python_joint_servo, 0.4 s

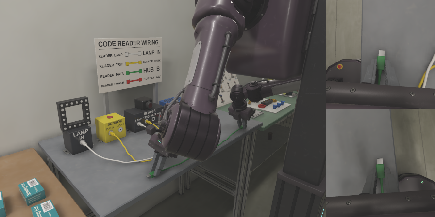R joints -31 34 -13 115 5 -86 114, 271 -344 17, -1 -41 -91, -100 1 1, 15. L joints -19 37 -31 115 -10 -93 138, 274 256 17, 2 41 -91, 100 -7 -1, 15. Torso joints 863. Base. Camera -233 684 476, 70 -64 -32, -68 -74 0
right.servo_j([-0.547, 0.602, -0.233, 2.000, 0.090, -1.501, 1.993])
right.gripper.move(0.015)
left.servo_j([-0.337, 0.641, -0.540, 1.999, -0.181, -1.619, 2.401])
left.gripper.move(0.015)
torso.move(0.863)
base.move(0.000, 0.000, 0.000)

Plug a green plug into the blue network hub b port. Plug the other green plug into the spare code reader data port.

right.gripper.move(0.000)
left.servo_j([-0.334, 0.641, -0.546, 2.001, -0.180, -1.623, 2.404])
left.gripper.move(0.000)
